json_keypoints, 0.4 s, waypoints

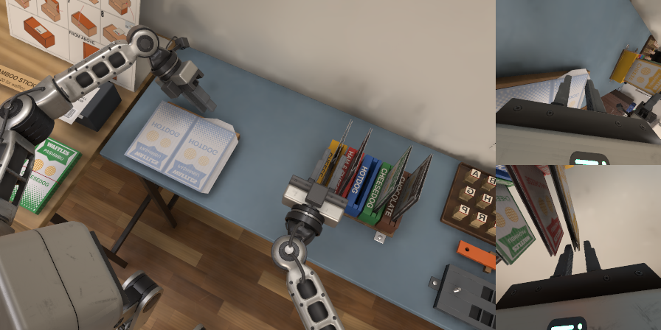R 618 -139 189, 98 21 2, -21 98 0, 22. L 601 192 69, 14 -65 -74, 16 -73 67, 27. Base. Camera 254 -224 906, 32 26 -91, 63 -77 0
{"right": {"points": [500.5, -165.0, 185.9, 622.1, -159.5, 188.7, 613.2, -119.0, 188.9]}, "left": {"points": [584.6, 270.8, 158.3, 604.7, 175.1, 84.8, 597.3, 209.3, 53.4]}, "base": [0.0, 0.0, 0.000]}

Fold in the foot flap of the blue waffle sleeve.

{"right": {"points": [484.0, -163.0, 223.9, 600.8, -134.7, 243.2, 585.5, -96.8, 236.0]}, "left": {"points": [584.5, 270.8, 158.5, 604.5, 175.2, 85.0, 597.2, 209.3, 53.5]}, "base": [-0.1, 0.0, 0.000]}
